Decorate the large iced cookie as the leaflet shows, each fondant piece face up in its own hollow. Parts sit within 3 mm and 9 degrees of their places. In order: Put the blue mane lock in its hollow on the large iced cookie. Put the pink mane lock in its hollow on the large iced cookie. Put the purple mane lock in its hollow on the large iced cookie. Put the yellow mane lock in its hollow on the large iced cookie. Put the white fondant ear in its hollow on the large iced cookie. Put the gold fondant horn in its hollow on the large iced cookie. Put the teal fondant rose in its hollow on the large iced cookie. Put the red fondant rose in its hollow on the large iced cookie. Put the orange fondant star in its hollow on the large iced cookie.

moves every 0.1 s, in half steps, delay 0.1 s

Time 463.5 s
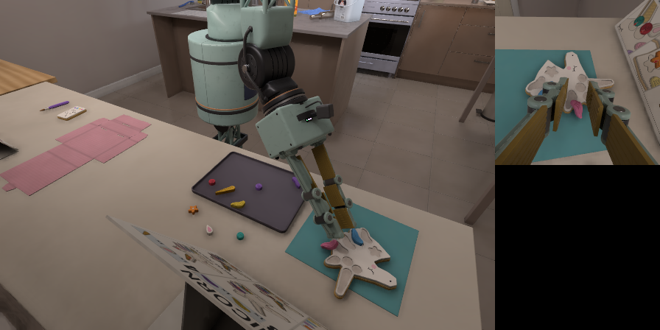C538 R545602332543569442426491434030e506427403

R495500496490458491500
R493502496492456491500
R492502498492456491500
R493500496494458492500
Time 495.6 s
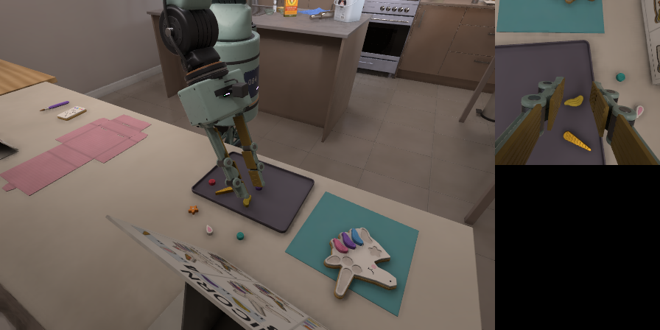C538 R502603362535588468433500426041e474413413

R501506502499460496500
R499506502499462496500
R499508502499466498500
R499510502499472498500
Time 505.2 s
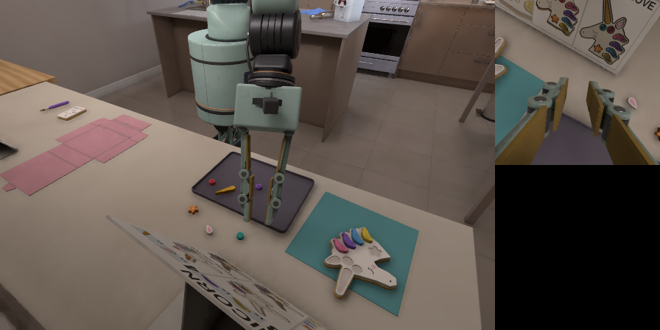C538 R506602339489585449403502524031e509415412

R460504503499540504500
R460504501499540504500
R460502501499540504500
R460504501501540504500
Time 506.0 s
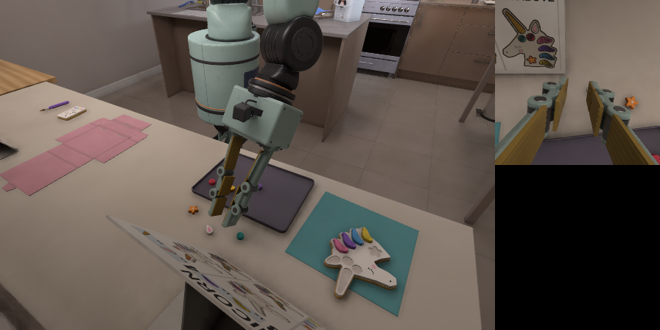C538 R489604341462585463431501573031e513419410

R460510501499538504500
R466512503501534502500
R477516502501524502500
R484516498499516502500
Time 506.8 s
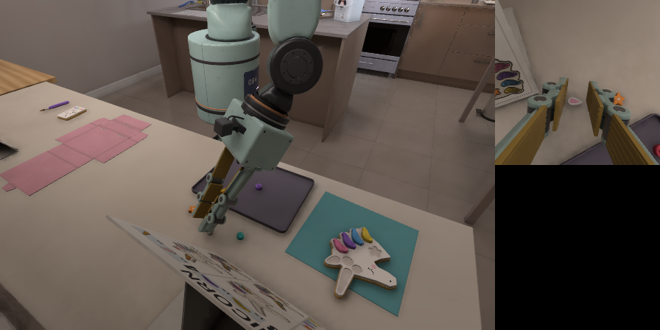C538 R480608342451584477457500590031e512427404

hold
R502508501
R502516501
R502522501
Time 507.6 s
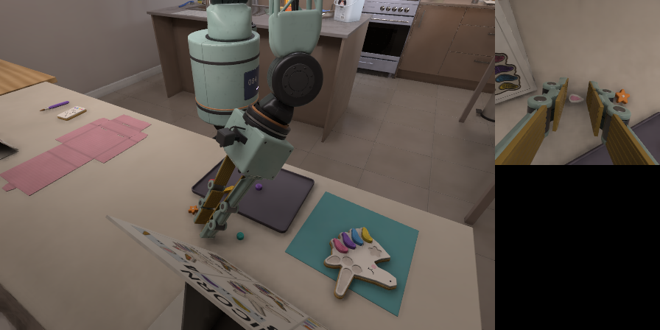C538 R480613342451584477456499590031e513431401

hold
R500500500
R500500500500500500489
hold
hold
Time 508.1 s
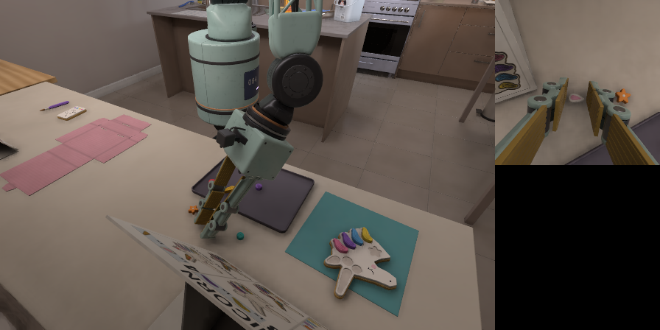C538 R480614342451584477456500590031e513432401

hold
hold
R500500500500500500493
R500500500500500500504
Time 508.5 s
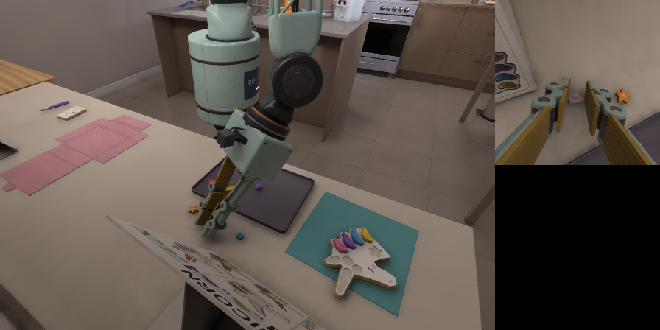C538 R480614342451584477456499590024e513432401

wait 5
R500484500
R502466499
R520452495500490500500
R539454488500478500500
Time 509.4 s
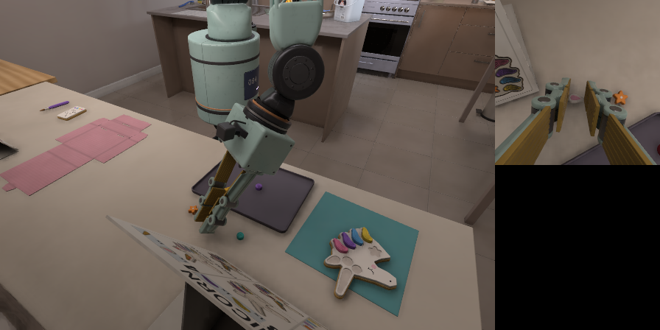C538 R480609341451584476456500590024e513429403

R553466482500468500500
R560478480500464500500
R562490478500462500500
R566492479500460500500
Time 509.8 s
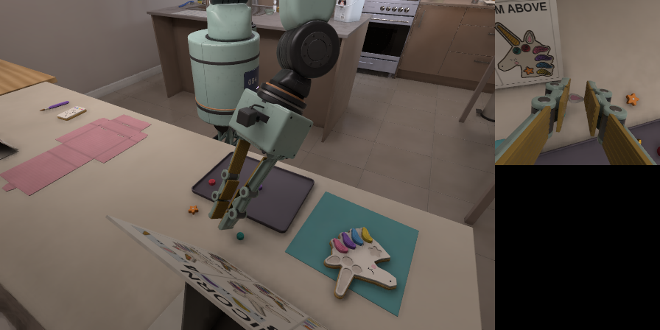C538 R491603338457584466437499577024e516422408

R565494477499460498500
R565496477499462498500
R564496479501462498500
R565496477501460498500
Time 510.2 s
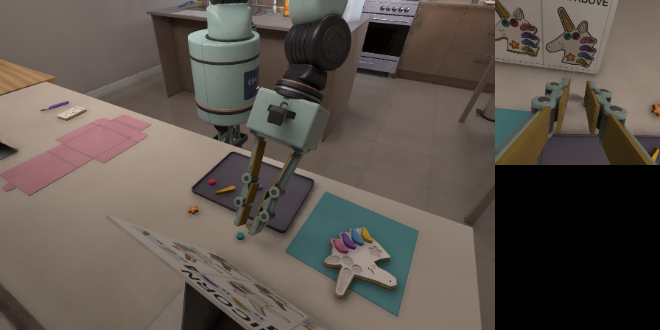C538 R505602334467584456418498558024e520421411

R563496476499460496500
R563498476499460496500
R565500477499460496500
R565500477501460498500
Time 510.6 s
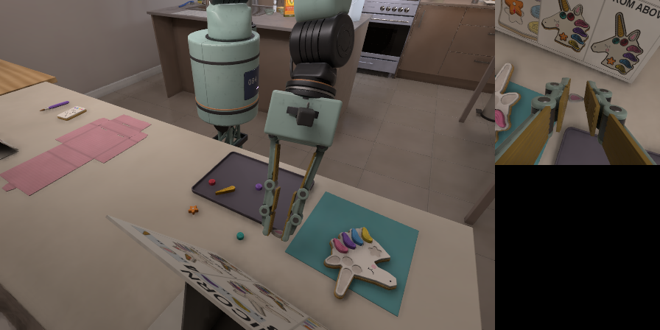C538 R518601329480584449406498533024e522420412

R565500477499460496500
R565502477499460496500
R565506477499460496500
R562508478501460496500
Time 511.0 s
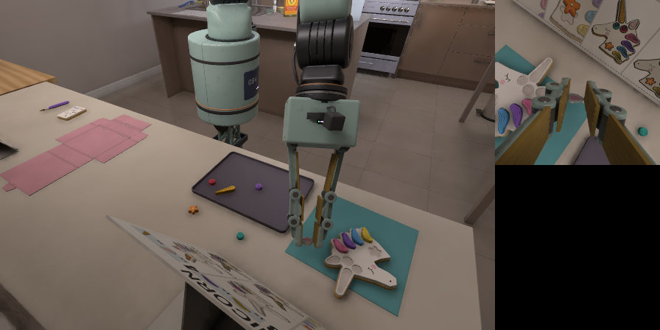C538 R531602325495584446400498507024e523420412

R556510481501464496500
R547512482501470496500
R533516487499480498500
R517518492499488498500
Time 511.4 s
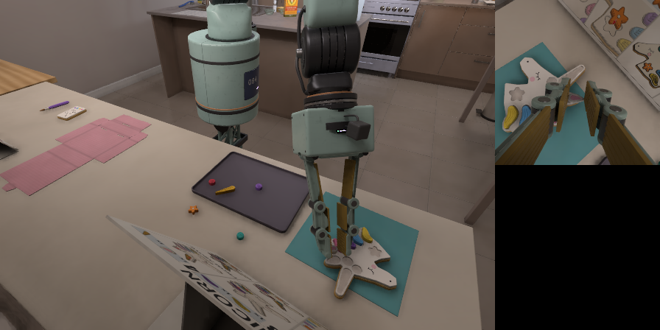C538 R542604322507585447401498484024e523423410

R507512496
hold
hold
hold
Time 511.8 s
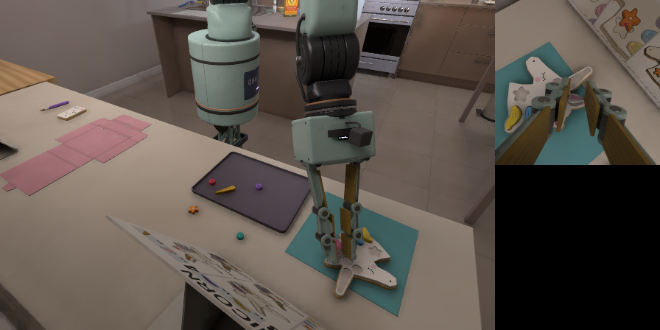C538 R544606321510584447402499481024e523425408

R498508499
R500514500
R500518500
R500516500
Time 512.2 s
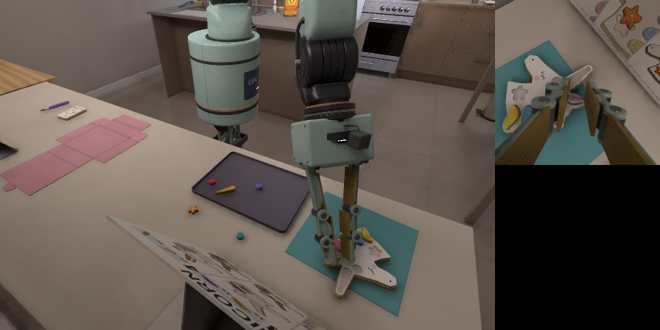C538 R544608321510584447402499481024e523426407

R500510500
R500508500
hold
hold
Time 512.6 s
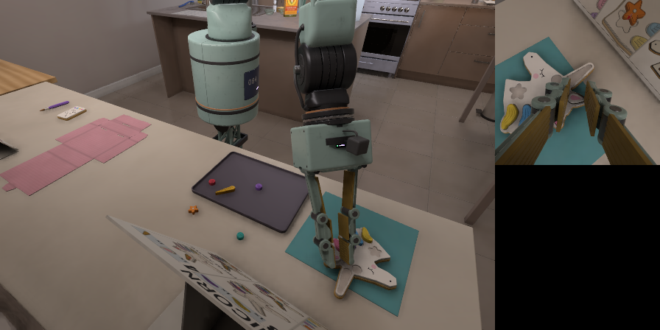C538 R544610321510584447402499481024e524429406

hold
R500500500500498500515
R500500500500500500504
R500500500500500500500
R500500500
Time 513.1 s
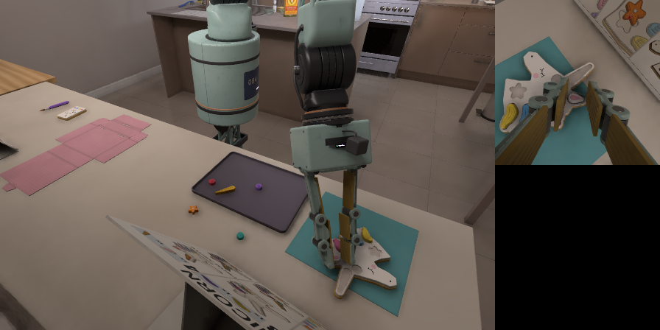C538 R543610321510584447402499480036e523429406

hold
hold
R500492500
R500474500
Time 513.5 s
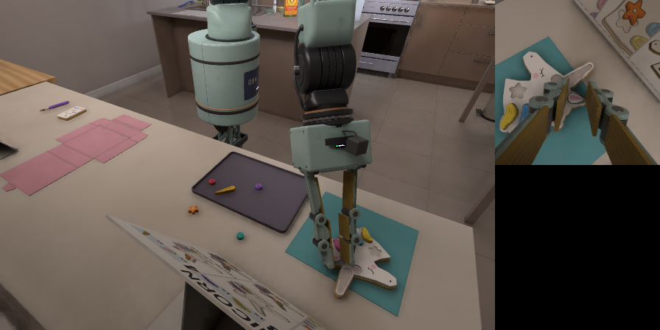C538 R543611321510584447402499480028e523429406

R486460513499498502531
R463456535499494504500
R438466557501490504500
R424478568504488507500
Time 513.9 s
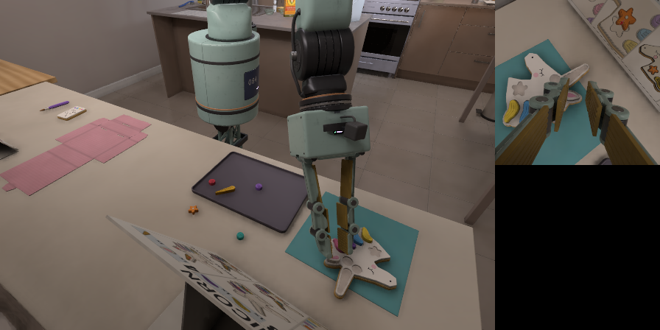C538 R540604324510584447402498479030e521422409

R418492574508486509500
R418500576510486509500
R413502577510488507500
R415502578507490504500
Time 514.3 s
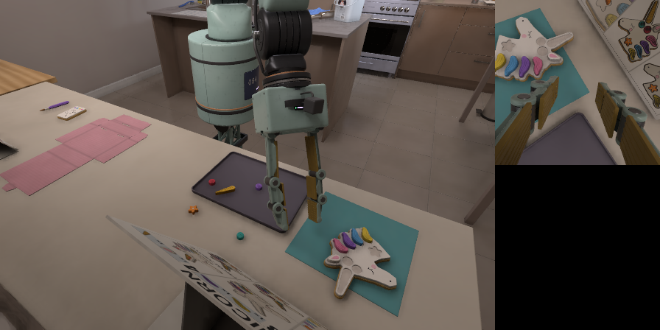C538 R524601339510586450405494469059e509414413

R415504580502490501500
R415506580498492499500
R415508578495496495500
R418512574496498491500
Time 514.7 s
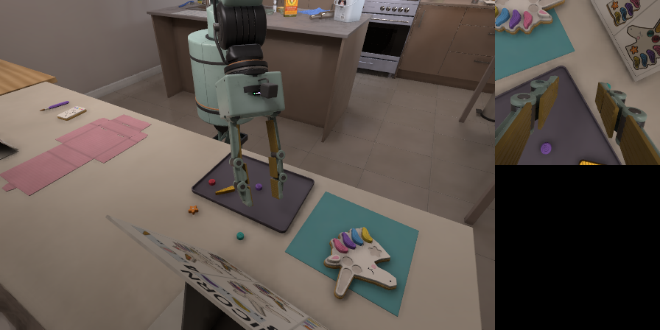C538 R507601355513586451408492463059e494411414

R422516569497500489500
R431518559499502489500
R449522546502502492500
R471524527
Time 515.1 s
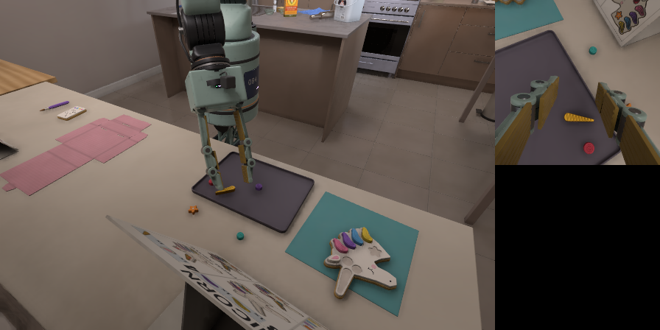C538 R491603369519583448407497463059e475415411

R488520511504500499500
R495512503
hold
hold
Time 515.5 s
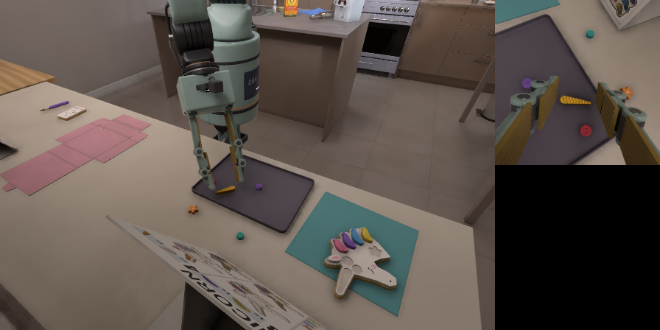C538 R487607372520584449407500463059e469418409

hold
R500508500
R500518500
R500524500
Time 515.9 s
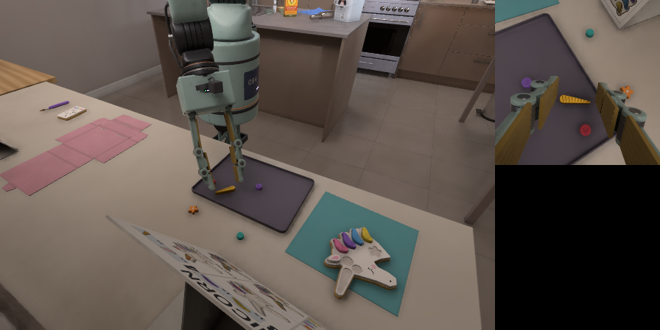C538 R487607372520584450407500463059e469418409

R500522500
R499516502
R500512500
R500506500
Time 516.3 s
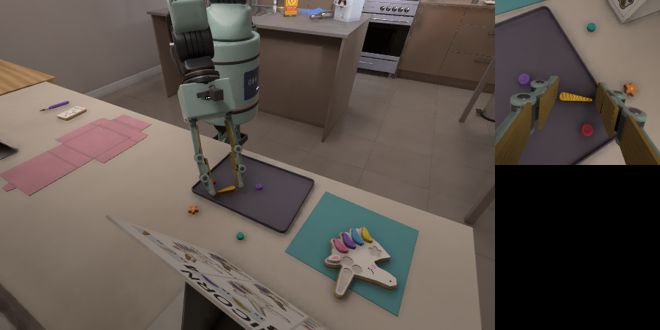C538 R487612372520584450407500463059e469423405

hold
R500500500500500500489
hold
hold
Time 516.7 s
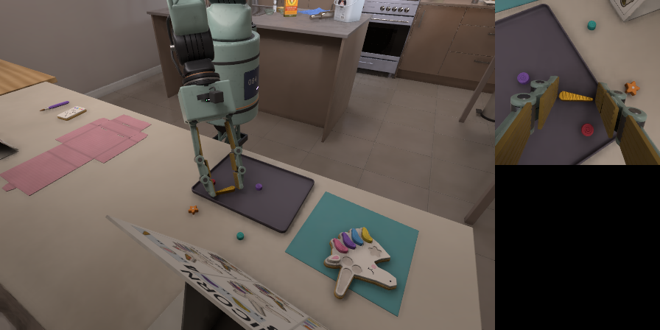C538 R487613372520584450407500463059e469424405

hold
hold
hold
R500500500500500500493
R500500500500500500504
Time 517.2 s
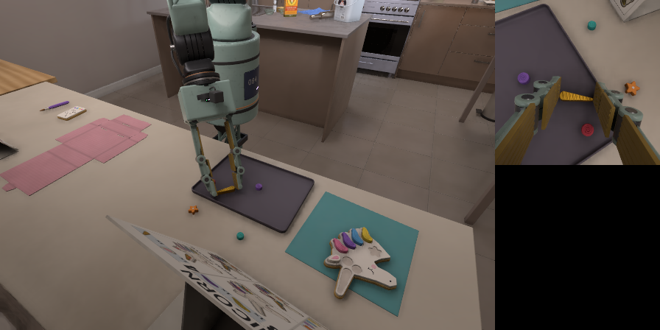C538 R487613372520584450407500463052e469424405

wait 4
R500484500
R504466495
R521454477502494501500
R544458454504486501500
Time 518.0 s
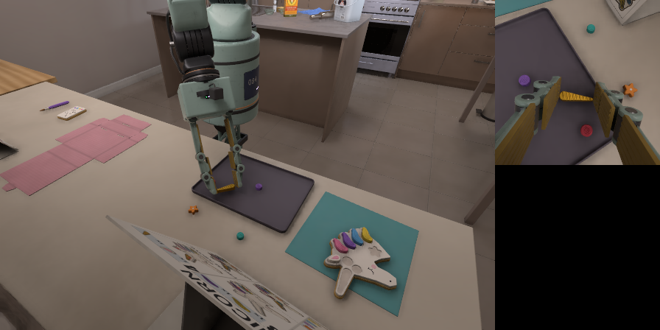C538 R487609372520584449407500463052e469421407

R562470435506480502500
R571478425507480504500
R575488420509480505500
R575492420507478504500
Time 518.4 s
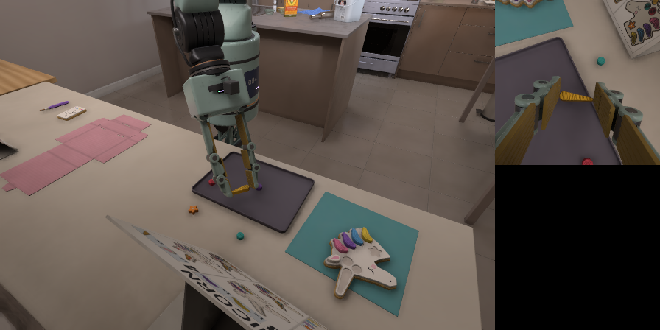C538 R498603360524586455412500453052e479413412

R570494424505478504500
R568496428503480503500
R570496429500480500500
R573498425497480497500
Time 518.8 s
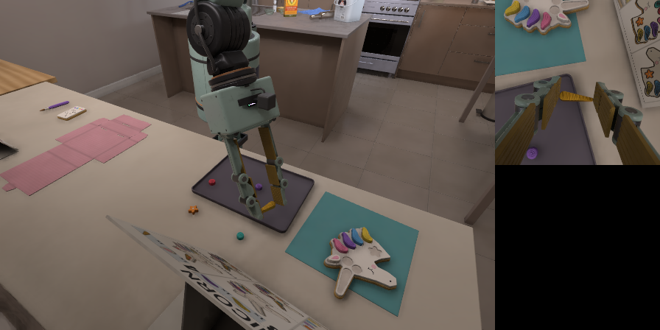C538 R513602344526590465420500440052e489414412

R574500421493478494500
R578500418490478491500
R577502420489478488500
R577504420489478487500
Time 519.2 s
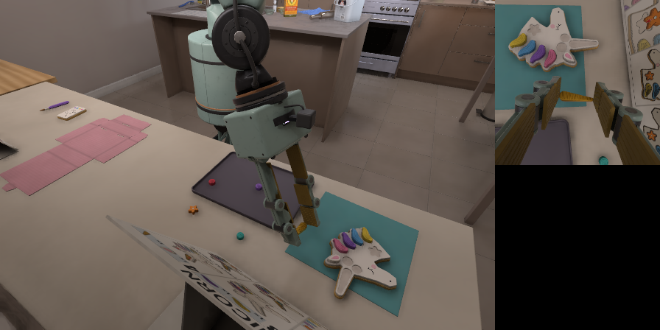C538 R528602329533589467430499428052e496420407

R568510428491480489500
R557512437494482492500
R541516458495488495500
R524518476495494495500
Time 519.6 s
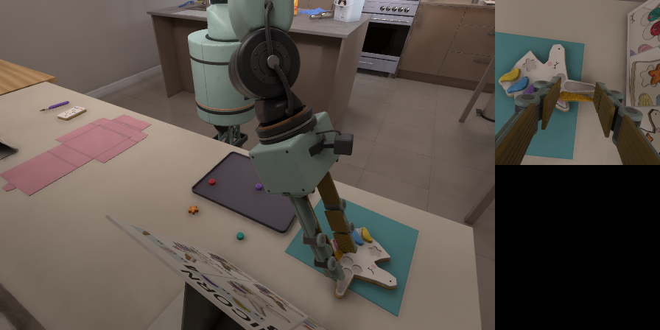C538 R542604314542586470442500419052e500430400

R511516491
hold
hold
hold
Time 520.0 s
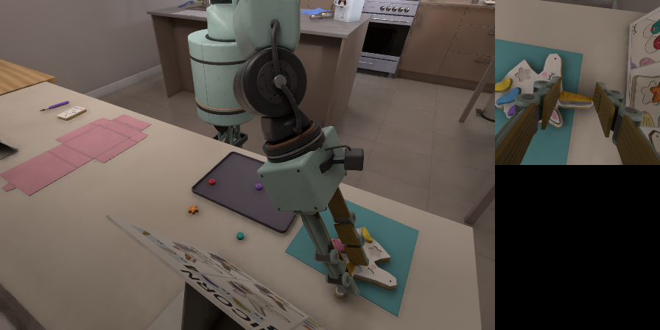C538 R545607311544584469444499417052e501434397

R500506500502500501500
R500512500
R500518500
R499518502
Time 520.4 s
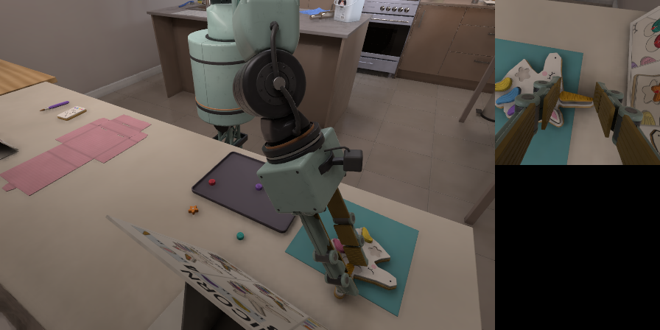C538 R545608311544584470444500417052e501435397

R500512500
R500508500
hold
hold
